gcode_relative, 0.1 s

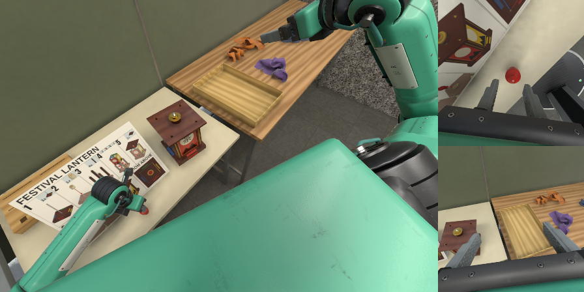R 469 -400 593, 85 0 -53, 14 -97 22, 110. L 412 172 85, 1 1 -100, -63 -78 -1, 43. Base. Camera 115 -34 800, 48 -25 -84, -46 -89 0

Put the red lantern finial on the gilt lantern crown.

T2 G91 G1 X0.3 Y-1.4 Z-10.3 A0.0 B0.0 C0.0 S56.2
